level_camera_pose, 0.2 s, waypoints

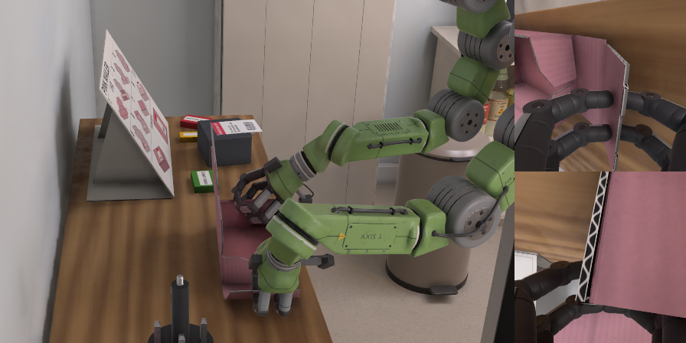R -14 817 1466, -80 60 -3, 17 17 -97, 6, tips 19 -12 133, 18 9 127, -18 7 127, -18 -3 128. L 42 818 1182, -16 82 55, 8 57 -82, 0, tips 18 20 130, 18 4 128, -18 5 127, -18 20 130. Base. Camera 866, 1 45 90, 100 -3 0
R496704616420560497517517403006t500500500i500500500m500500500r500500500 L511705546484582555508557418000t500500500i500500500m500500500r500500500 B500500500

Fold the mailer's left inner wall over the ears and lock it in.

R497705617421561497517517403000t500519485i498484488m500481488r500515489 L510703546485585551508553415000t500495497i500510493m500509493r500486493
